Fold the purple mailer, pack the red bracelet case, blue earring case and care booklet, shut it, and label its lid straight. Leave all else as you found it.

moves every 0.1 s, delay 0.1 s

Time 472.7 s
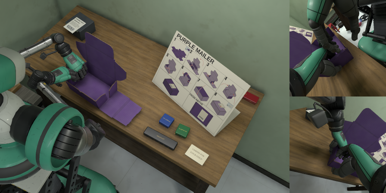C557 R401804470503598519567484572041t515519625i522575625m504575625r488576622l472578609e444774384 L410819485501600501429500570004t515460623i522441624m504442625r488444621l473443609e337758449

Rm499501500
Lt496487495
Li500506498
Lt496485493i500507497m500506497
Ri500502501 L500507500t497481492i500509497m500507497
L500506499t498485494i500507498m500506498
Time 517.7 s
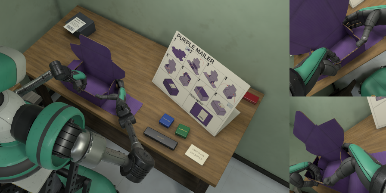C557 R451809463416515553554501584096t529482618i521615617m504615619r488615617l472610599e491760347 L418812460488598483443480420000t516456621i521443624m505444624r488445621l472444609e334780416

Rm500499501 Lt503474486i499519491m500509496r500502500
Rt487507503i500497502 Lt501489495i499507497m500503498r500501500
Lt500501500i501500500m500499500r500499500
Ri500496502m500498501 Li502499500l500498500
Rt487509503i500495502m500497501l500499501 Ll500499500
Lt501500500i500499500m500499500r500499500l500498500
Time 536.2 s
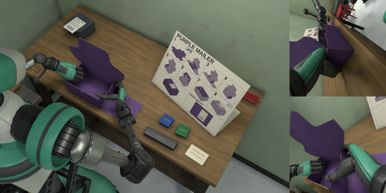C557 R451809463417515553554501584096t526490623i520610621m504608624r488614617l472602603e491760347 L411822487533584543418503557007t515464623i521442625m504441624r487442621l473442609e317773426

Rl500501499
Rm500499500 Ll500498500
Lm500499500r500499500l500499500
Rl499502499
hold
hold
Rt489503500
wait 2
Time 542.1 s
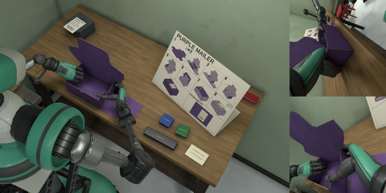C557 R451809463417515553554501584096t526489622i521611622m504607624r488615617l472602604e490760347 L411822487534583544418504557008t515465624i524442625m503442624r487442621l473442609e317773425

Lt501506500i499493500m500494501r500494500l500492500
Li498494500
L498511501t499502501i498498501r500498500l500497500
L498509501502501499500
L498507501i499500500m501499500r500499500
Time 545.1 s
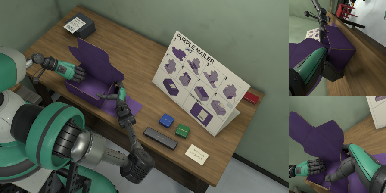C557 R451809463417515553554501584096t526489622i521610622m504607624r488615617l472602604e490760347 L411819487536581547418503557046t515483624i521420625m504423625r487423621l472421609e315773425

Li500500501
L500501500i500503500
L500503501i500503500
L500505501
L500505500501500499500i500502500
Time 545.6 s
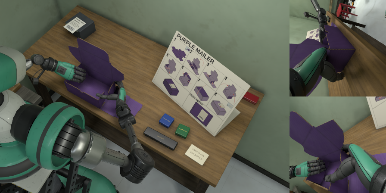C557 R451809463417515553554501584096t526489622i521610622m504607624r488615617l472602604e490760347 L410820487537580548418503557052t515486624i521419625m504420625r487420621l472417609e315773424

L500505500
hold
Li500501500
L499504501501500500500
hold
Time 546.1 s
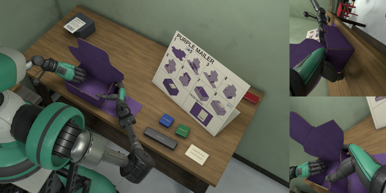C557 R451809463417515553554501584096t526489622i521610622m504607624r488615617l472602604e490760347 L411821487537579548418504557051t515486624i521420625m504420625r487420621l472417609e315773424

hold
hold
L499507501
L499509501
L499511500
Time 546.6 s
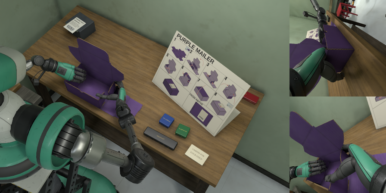C557 R451809463417515553554501584096t526489622i521610622m504607624r488615617l472602604e490760347 L411821487537579548418503557051t515486624i521420625m504420625r487420621l472417609e315774424

L499513501
Li500499500
L498512501
hold
hold
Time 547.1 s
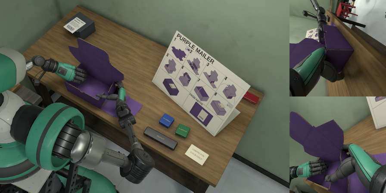C557 R451809463417515553554501584096t526489622i521610622m504607624r488615617l472602604e490760347 L411822487536580548418503557052t515486624i521420625m504420625r487420621l472417609e316774424

hold
L498508502502501499500t500499500i500501500r500502500l500502500
L498506502501501499500t501490500i500505500m500502500r500505500l500505500
L499503502501501499500t502476496i500513498m500506499l500505500
L499500502501500500500t502472494i500515498m500507499
L499498502t503470489i500517496m500509498
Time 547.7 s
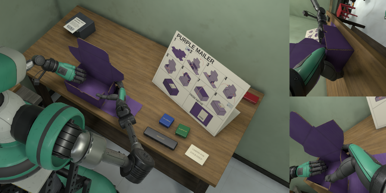C557 R451809463417515553554501584096t526489622i521610622m504607624r488615617l472602604e491760347 L411821487536581547418503557037t516476623i521424625m504422625r487424621l473422609e316773424

L499496502500501499500t502484494i499510498m500505499
L500494501499501499500t501483492i499507498m500503499
L501492500499501500500t500486494i500505499m500503500r500501500l500501500
L501494500499501500500t500487496i500508499m500508500r500507500l500506500
Lt499493498i500504500m500505500r500512500l500511500
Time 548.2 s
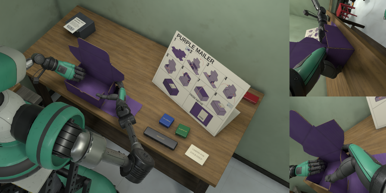C557 R451809463417515553554501584096t526489622i521610622m504607624r488615617l472602604e491760347 L410820487534582546418502557013t517462620i520437623m504431623r487425621l473423609e315773425

Lt498498500i500501501m500502501l500510500
Lt498501500i500497501m500498501
L500499500t498501501m500500501r500504500l500505500
Lt498502501
Lt499502501m500500501
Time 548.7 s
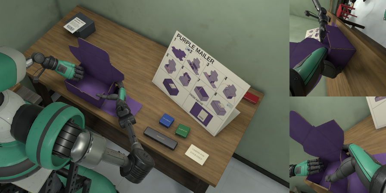C557 R451809463417515553554501584096t526489622i521610622m504607624r488615617l472602604e490760347 L411819487535582546418503557014t516465622i521436625m504435624r487437621l473435609e315773425

Lt499502501i500500501
R500504499t491501501i500497501 Lt500503501r501501500
Rt491499500i500498500m500501499r500499500l500503498 Li500501500r501502500l500501500
Rt491496499i500501500m500503499r500499501l500505497 Lt500508501i500496500m500496500r501493500l500491500
R500504498t491494498i500502499m500505499r500499501l499509494 Li500495500r500492499
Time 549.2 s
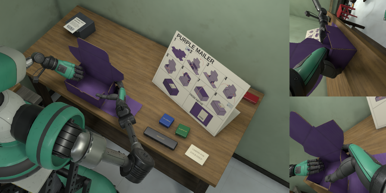C557 R451809463417515553554501584096t526488622i521609622m504607624r488614617l472602604e490760347 L411819487535582546418503557018t515468624i521435626m504435625r488439622l473438609e315773425

Rt490494498i500502499m500504499r500499501l499507495 Li501495500r500490500
Rt488495497 Lr500496500
R500504499t487497498l500503497 Lt500501500l500499500
Rt485498498i500499500l499504497 Lr500501500
Rt483499499i500498500
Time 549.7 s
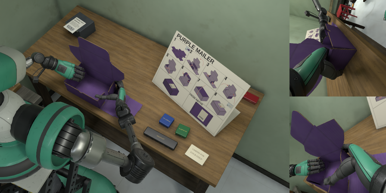C557 R451809463417515553554501584096t527481619i521613620m504612622r488613618l473607600e490760347 L410819487535582546418503557030t515475625i522429626m504431625r488429621l473429609e315773425

Rt482500499 Li499501500
Ri500499500m500499500r500498501l499500500 Li499502500
Rt488505501i500498501m500498500r500494503l500496503 Lt500498500i499500500m500502500r500502500l500502500
Rt490509503i500496502m500497501 Lt501495499i500502499m500501500r500505500l500505500
Rt490510503i500495502m500497501 L500501500499500500500t501494498i500503499
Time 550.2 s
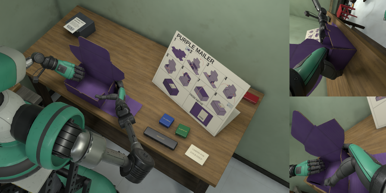C557 R451809463417515553554502584096t525481619i520612620m504612622r488611620l472606601e491760347 L410819487535582545418503557030t515475625i521429626m504431625r488431621l473429609e315773425

Lt500494498i500504499m500501499
Rt490505502i500495502m500498501 L499500500499500501500t500497500i500503500
Rt490501501i500497502r500499500 L499500500t500498500m500501500
Rt490499500i500498501r500498500l500499501 L499501500t500500501r500501500
Rt489498499 L499501499499500500500t500499500i500502500l500501500
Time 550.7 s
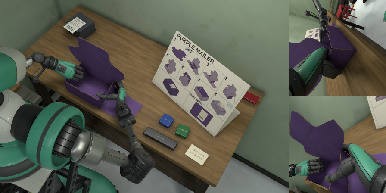C557 R451809463417515553554501584096t526489622i521609622m504608624r488607621l472605602e490760347 L410819487534583544418503557021t515468623i521431625m504433625r488435621l473433609e315773426

Rt489498499r500498500l500499501 Li500503500m500502500r500502500l500502500
Rt489497499i500499500 L500501500499500501500t500498500
Rm500501500 L500501500m500502500r500502500l500502500
Rt489497499i500500501 Lt500498500i500503500
Lt500497499i500503499m500502500r500502500l500502500
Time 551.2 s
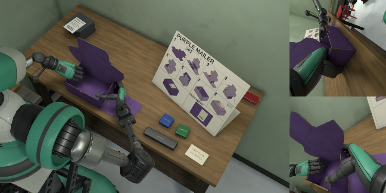C557 R451809463417515553554501584096t526487621i521609622m504608624r488606621l472602604e490760347 L410820487534584543418503557017t516466623i521433625m504435625r488437621l473435609e316773426

Lr500502500
Rt490498500i500499500 L499501500m500502500r500502500l499502500
L500503500
L500505500l500501500
L500505500501500499500i500501500
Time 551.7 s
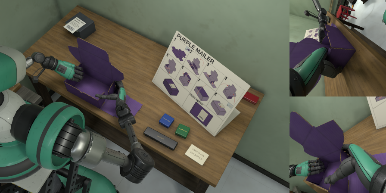C557 R451809463417515553554501584096t526484621i521610622m504608624r488605621l472602604e490760347 L410820487534584543418503557013t515464623i521436624m504437625r488439622l472438609e315773426

L500506500
Lt500498500i500501500
Li500501500
hold
Lt501497500i500502500m500501500
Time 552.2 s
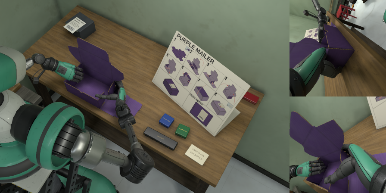C557 R451809463417515553554501584096t526484621i521611621m504608624r488606621l472602604e490760347 L410821487534583544418504557013t515465623i521437624m504437625r488439622l473438609e316773425

Ll500501500
hold
Lt501496499i500502500m500502500l500502500
hold
R501504500 Lt501495499
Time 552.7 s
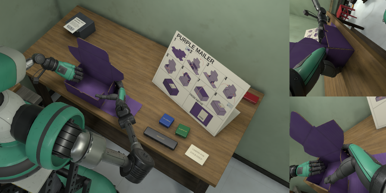C557 R451809463417515553554501584096t526484621i521611621m504608624r488606621l472602604e490760347 L410821487534583544418504557011t515464624i521438625m504438625r488440622l473440609e316773425

R502504500 Li500502500
Ll500501500
R501504500 L500503500t500495498m500502499
Lt500494498
hold
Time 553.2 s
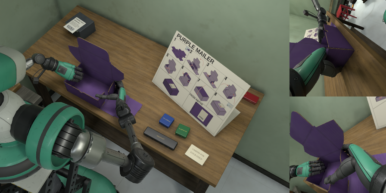C557 R451809464417515553554501584096t526483621i521610621m504608624r488605621l472602604e490760347 L410821487534583544418504557009t515464624i521440625m504440625r488440621l473441609e316773425

Lm500501500
Rt489501500 Lt501494499
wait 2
Lt501493497i500502499r500501500
Lt502486495i500505498m500503499
Lt503482493i500507497m500504498r500502499
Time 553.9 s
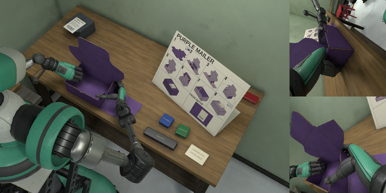C557 R451809464417515553554501584096t526483620i521610621m504608624r488605621l472602604e490760347 L410821487534583544418503557007t515463623i521441625m504441625r488440621l473441609e316773425

Li500506498r500502499
Ll500501500
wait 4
L500505499501501499500
L500507499
L500509499501501498500
L500511499
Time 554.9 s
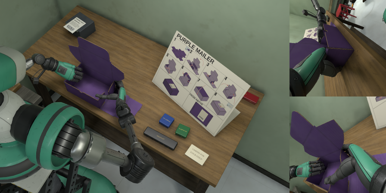C557 R451809464417515553554501584096t526483620i520610621m504608624r488605621l472602604e490760347 L410822487533583545417503556005t515462623i521442624m504442624r488442621l473442609e316773425

Li500506498m500503499
R501505500 Lt502484494
hold
hold
hold
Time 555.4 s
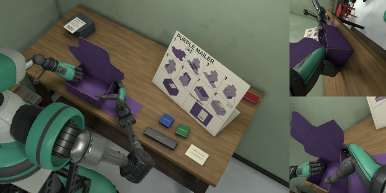C557 R451809463417515553554501584096t526483621i520610621m504608624r488605621l472602604e490760347 L410822487533583545417503556004t514462623i521443624m504442624r488442621l473442609e316773425

L500509500t504476489i499510496m500505498r500502500l500501500
Lt504474488i499511496m500506498
Lt504473488i499512496r500502499
Lr500503499l500502499
Lm501506497
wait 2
R501500501494500503500 L500508500502501498500
R501496501488500507500t491500500
R503492502486500508500t493499499m500501499r499501500l500503498
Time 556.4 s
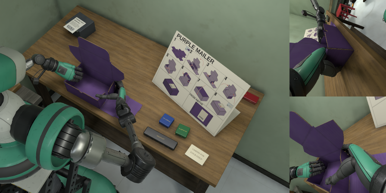C557 R451808463416516552554508584096t519483621i521610622m504608624r488606621l472602604e491759347 L410822487534583545417503556004t514462623i520443624m504443624r487442621l472442609e316773425

R507490501487500508500i500501499m500503498r499504499l500505497
R519492494491500505500t499498499i500502499m500504498r499507497l500507496
R531495485t499500500m500502500r500501500l499506496
R537496480500500500500t500504502i500498501m500499501r500501500
R537496480502500500500t500501501i500499501r500499501l499500500
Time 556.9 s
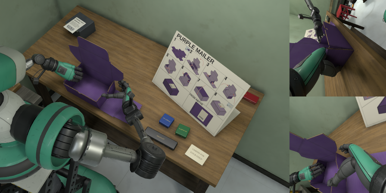C557 R460804459415516550552526581096t515482620i521612621m504612622r487611619l472607600e500748347 L410822487534583544418504557004t514461623i520443624m504442624r487442621l472442609e316773425

R533493481t500505502i500498501m500498501r500499501
R528490482501500499500t500517504i500491503m500494501r500496502l500498502
R521486485t500503502i500496502m500496502
R514485488t500509502i500495502m500497501 Ll500501500
R507490493t500493498i500503499m500501500
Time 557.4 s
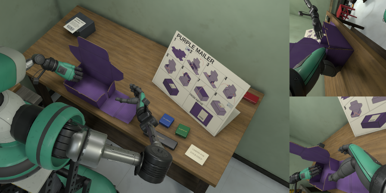C557 R475799449415516551553524581096t515492624i521605624m504606625r487607621l472604602e505737340 L410822487534583544418504557004t514461623i520443624m504442624r487442621l472442609e316773425

Rt500504502i500497502m500498501
R500500501t500494499i501501500m500500501 Li500512495
hold
Rm500501500
Ri500501500
R501501502
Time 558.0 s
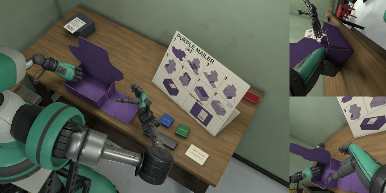C557 R476797448415516550553524581096t515488623i521605624m504606626r487607622l472604602e505734338 L410822487534583544418504557004t514461623i521443624m504442624r487442621l472442609e316773425

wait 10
Ll501502500
hold
R500500502
R497501504500500498500
R491502508500499494500
R485503513501498490500
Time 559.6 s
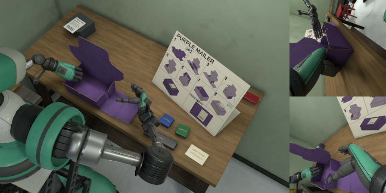C557 R476797449415517551553523582096t515488623i521606624m504606625r487607622l472604602e505735338 L410822487534583544418504557004t514461623i521443624m504442624r487442621l473442610e316773425

R480503517501498486500
R476503519501498482500
R475502520501498478500
R476501519501498475500
R480499517500498473500
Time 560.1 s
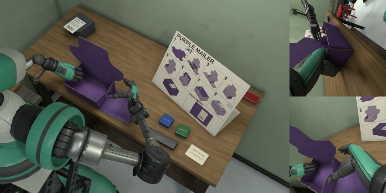C557 R465800457422539548554506584096t515488623i521606624m504606625r487607622l472604602e503741340 L410822487534583544418504557004t514461623i521443624m504442624r487442621l473442610e316773425

R487497513498498472500e485525498
R494495508496498471500e483525496
R501495501493498471500e480526493
R510495493491498472500e478525491 L501508499
R518496485489497473500e477523488
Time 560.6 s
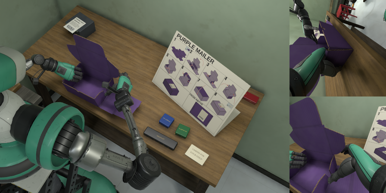C557 R461799462450576542548484586096t515488623i521606624m504606625r487607622l472604602e494755339 L410822487535582545418504557003t515461623i521443624m504443624r488443621l473444609e315773425

R524497477486498475500e477521487
R527499471485498478500e477518486
R528500467484498482500e479514486
R526501467484498485500e481511488
R522501469486498488500e484509490
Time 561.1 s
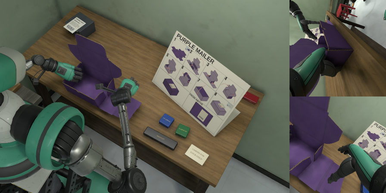C557 R474799447486597519538487592096t515488623i521606624m504606625r487607622l472604602e483765331 L410822487535582546418504557003t514461623i521443624m504443624r488443621l473444609e315773425

R517501473488499492500e488507491
R512501480491499495500e492504494
R506500490495499497500e495502498
hold
hold
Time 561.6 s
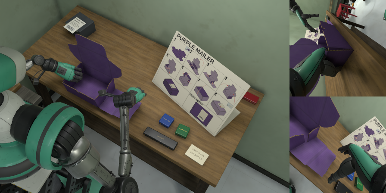C557 R483799434500600501535499594096t515488623i521606624m504606625r487607622l472604602e476768327 L410822487535582546418503557003t514461623i521443624m504443624r488443621l473444609e315773425

hold
R501501501
R501501500t500502501i500498501m500497500r500497500l500498501
R502501498501501503500t500509502i500495501 L499508500498501498500
R503502497502501506500t500502501i500498501 L499508500497501496500
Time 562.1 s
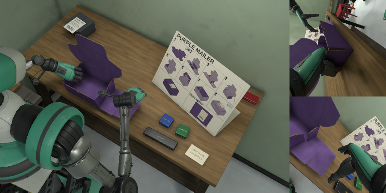C557 R483799433500600501535500594096t515488623i521605624m504606625r487606622l472604602e476768327 L410822487535582546418503557003t514461623i521443624m504443624r488443621l473444609e315773425

R503502496503501507500t500505501i500497501r500497500l500498501 L499508500
R503502496503501507500t500513503i500492502m500496500r500495500l500496502 L500508500499500498500
R503502495503501507500t500501500i500497500m500498500r500498500l500501500
R503503495503501507500t500499499i500498499m500495500r500495500l500498501
R503503496503502507500i500500499m500495500l500496502
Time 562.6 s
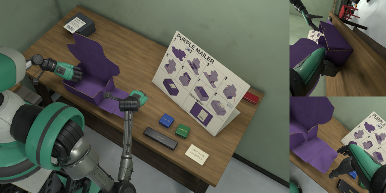C557 R484800431488599506537499593083t515500626i521596627m504601625r488600622l472601604e475767322 L410822487539581544418509556003t514461623i521443624m504443624r487443621l473444609e315773424

R504503496502502507500t500501499i500497500r500495500l500494503
R504502496502501507500t500503500i500496500m500495500r500497500l500496502
R503502496503501507500t500504500i500496500m500495500r500495500l500495502
R503503496503501507500t500504500i500496500m500495500l500499501
R503503495503501507500t500504500i500496500m500495500r500495500l500496502
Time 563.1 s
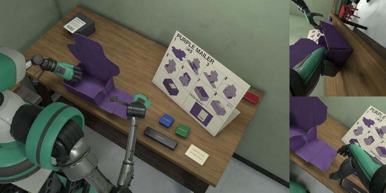C557 R485801428476596511539499592079t515499625i521593626m504593625r488593622l472594607e473766317 L410822487539581543418509557003t514461623i521443624m504443624r487443621l473444609e315773424

R503503495503501507500t500504500i500496500m500496500
R503503496503502507500t500504500i500496500m500495500r500495500l500495501
R503503496503502507500t500504500i500496500l500496501
R503502496503501507500t500504500i500496500m500495500r500495500l500495500
R503502496503501507500t500504500i500496500
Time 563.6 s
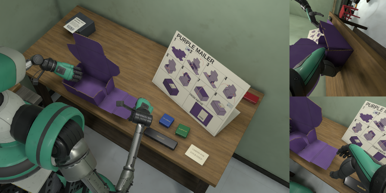C557 R486802426464592518542498591066t515506625i521586626m504586625r488586622l472588609e470765314 L410822487539581543418509557003t514461623i521443624m504443624r487443621l473444609e315773424

R503503496503501507500t500504500i500496500m500495500r500495500l500496500
R503503495502501507500t500504500i500496500
R503503495502501507500t500504500i500495500m500495500r500495500l500496500
R503503496503501507500t500504500i500496500
R503503496503502507500t500504500i500495500m500495500r500495500l500495500
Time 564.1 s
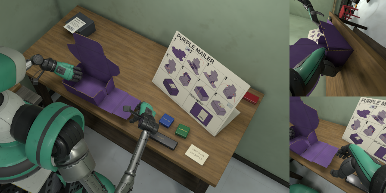C557 R487803423453585523543499590053t515512625i521580626m504580625r488580622l472582609e468765311 L410822487539581543418509557003t514461623i521443624m504443624r487443621l473444609e315773424

R503504496503502508500t500504500i500496500
R503504497503502508500t500504500i500495500m500495500r500495500l500495500
R503505498504502507500t500505500
R502505498504502507500t500505500i500495500m500495500r500495500l500495500
R502506498504502508500t500505500
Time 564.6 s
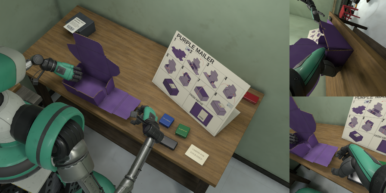C557 R488804421443576530546499589040t515518625i521573626m504572625r488573622l472575609e465766311 L410822487539581543418509557003t514461623i521443624m504443624r487443621l473444609e315773424

R502507498504502508500t500505500i500495500m500495500r500495500l500495500
R501508500504502508500t500505500
R501510501504503509500t499505500i500495500m499495500r500495500l500495500
R500512502505503509500t499505500r500497500
R500514503505504510500t500509498i500494499m500497499r500495500l500495500
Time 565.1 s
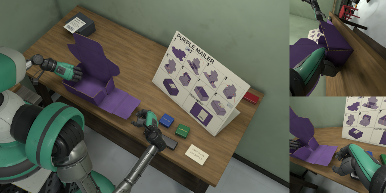C557 R488808420434564539550500587025t515526625i521566626m504566626r488566622l472568609e460769312 L410822487539581543418509557003t514461623i521443624m504443624r487443621l473444609e315773424

R499515505505504510500t502523493i500487496m501493498r500497500
R497514506505504509500t500504500i500497500m500497500r500497500 Lt504473487m500505498
R492510510504503506500t500504499i500498499m500498499l500499500
R486507513502502504500t501511496i499493498m500496499
R483503514t500495502i500503501m500500501
